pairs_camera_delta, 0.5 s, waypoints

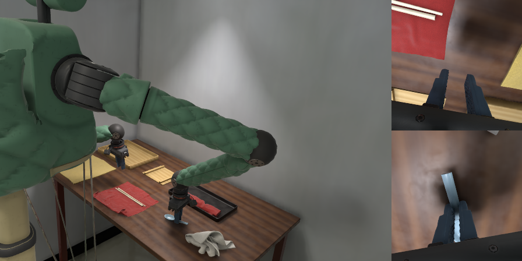R -83 411 1549, -9 93 36, -50 27 -82, 9. L -406 192 1825, 2 88 47, -74 -30 60, 26. Base. Camera 957, 9 -93 -35

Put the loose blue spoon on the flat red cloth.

R: position x=-31 y=-37 z=+2 rotation rx=-0.3 ry=+2.0 rz=+0.6 grip=-2 | L: position x=+0 y=+0 z=+0 | base forward=+0 left=+0 turn_left=+0.0
